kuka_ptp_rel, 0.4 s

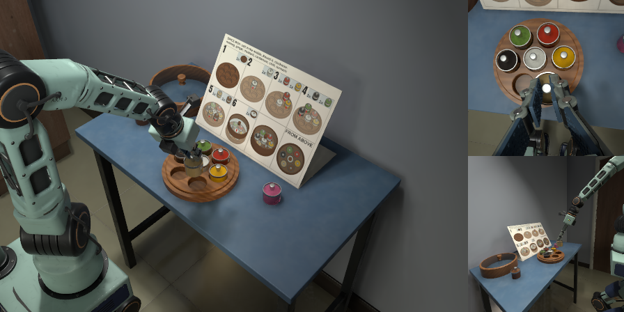R joints -39 -8 -38 139 9 21 -27, 427 35 162, 43 14 -89, 33 -94 1, 14. Torso joints 290. Base. Camera -164 -656 1053, 52 48 -71, 68 -74 0

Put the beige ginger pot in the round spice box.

PTP_REL {A1 -0.21, A2 0.22, A3 -0.45, A4 -0.14, A5 0.60, A6 0.05, A7 -0.71}
GRIP(0.0)
SET_base({forward -36.4, left 50.8, turn_left 0.00})
